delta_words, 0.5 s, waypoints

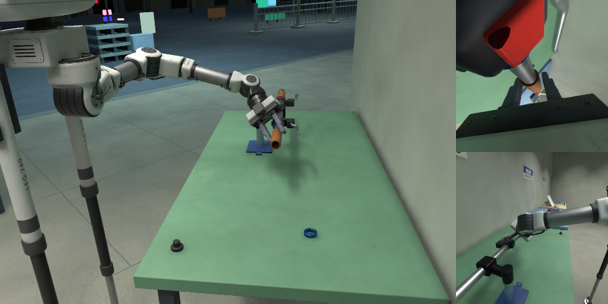R 136 426 1165, 33 54 -77, 77 -63 -11, 40. Base. Camera 578, -2 38 92, 100 4 0

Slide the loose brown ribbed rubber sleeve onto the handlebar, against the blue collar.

R left 1 down 1 near 7 tipaway 12 ccw 9 tipright 3 B500500500
